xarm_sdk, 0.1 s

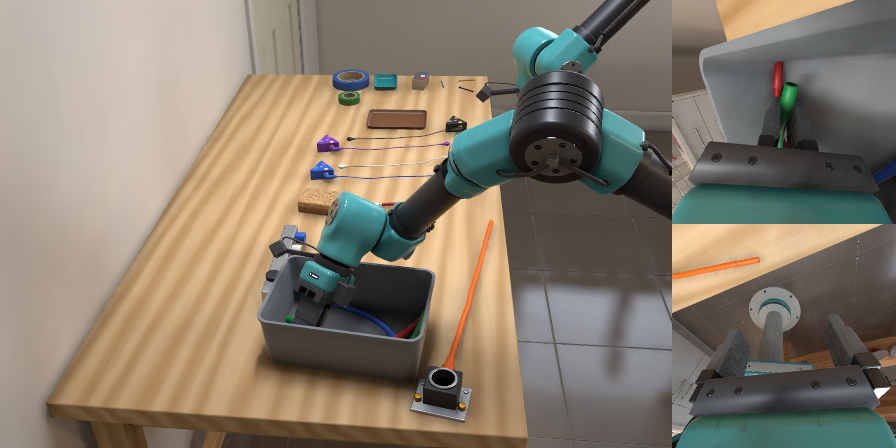R 544 -43 174, 0 0 -100, 28 -96 0, 94. L 703 521 55, 13 61 -78, 1 -79 -62, 12. Camera 135 1244 846, 48 -69 -54, -84 -54 -4
right.set_servo_cartesian([543.9, -43.3, 173.7, 180.0, -0.1, 16.1])
right.set_gripper_position(850)
left.set_servo_cartesian([702.7, 521.2, 55.4, -141.8, -6.1, -3.9])
left.set_gripper_position(112)

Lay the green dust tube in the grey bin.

right.set_servo_cartesian([543.8, -43.3, 173.8, 180.0, -0.1, 16.1])
left.set_servo_cartesian([703.3, 522.0, 48.2, -141.4, -6.3, -3.9])
left.set_gripper_position(4)
